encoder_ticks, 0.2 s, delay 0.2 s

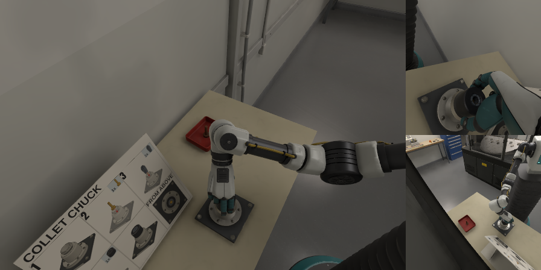R joints 45 16 62 50 -107 -83, 548 -270 99, 0 -1 -100, 6 100 -1, 60, tips 15 9 124, 24 83 125, 6 84 126, -10 40 66, -21 39 60. Torso joints 431. Base. Camera 606 73 815, 1 -65 -76, -100 3 -3
2557,2233,2759,2621,836,1108,60,15,9,124,24,83,125,6,84,126,-10,40,66,-21,39,60,431,0,0,2048

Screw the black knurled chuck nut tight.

2667,2202,2563,2553,769,866,52,15,14,124,24,82,125,6,81,126,-10,40,66,-21,39,60,431,0,0,2048
